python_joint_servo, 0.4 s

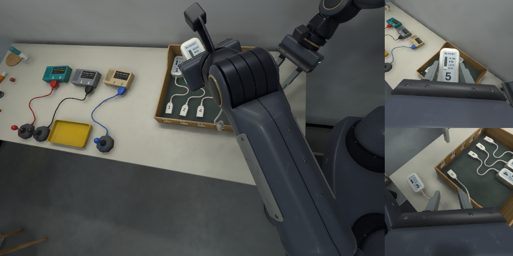R joints 13 -1 -18 124 35 45 73, 381 -271 122, 44 50 -74, 75 -66 0, 44. L joints -15 54 55 59 122 -50 8, 587 -202 310, 47 -63 -63, -80 -60 0, 49. Torso joints 432. Camera 484 75 672, 22 -28 -94, -97 -18 -17
right.servo_j([0.227, -0.016, -0.307, 2.168, 0.613, 0.782, 1.275])
right.gripper.move(0.044)
left.servo_j([-0.266, 0.946, 0.951, 1.030, 2.132, -0.880, 0.136])
left.gripper.move(0.049)
torso.move(0.432)

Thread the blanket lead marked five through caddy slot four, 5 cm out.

left.servo_j([-0.277, 1.076, 1.109, 0.885, 2.239, -0.983, -0.224])
left.gripper.move(0.039)
